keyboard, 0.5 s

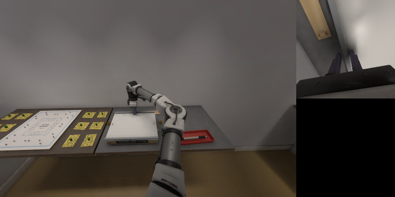R -107 515 606, 0 100 -1, 3 -1 -100, 26. Base. Camera 589, 0 54 84, 100 0 0

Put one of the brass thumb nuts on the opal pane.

> a18 r47 s6 i1 q10
